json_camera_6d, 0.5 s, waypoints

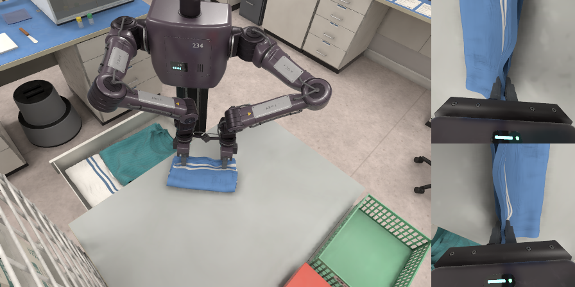R -137 79 1190, -8 79 60, -1 61 -80, 7. L 37 94 1193, -8 79 60, 1 -61 80, 8. Base. Camera 1816, 7 -61 -79
{"right": {"position": [-0.137, 0.079, 1.190], "rotation": [0.997, 0.068, 0.043, -0.007, 0.606, -0.795], "gripper": 0.007}, "left": {"position": [0.037, 0.094, 1.193], "rotation": [-0.997, -0.064, -0.040, 0.007, -0.606, 0.795], "gripper": 0.008}, "base": [0.000, 0.000, 0.000]}

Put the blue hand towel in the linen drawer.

{"right": {"position": [-0.129, 0.048, 1.033], "rotation": [0.997, 0.067, 0.040, -0.009, 0.616, -0.788], "gripper": 0.004}, "left": {"position": [0.045, 0.063, 1.038], "rotation": [-0.997, -0.066, -0.031, 0.017, -0.622, 0.783], "gripper": 0.005}, "base": [0.000, 0.000, 0.000]}
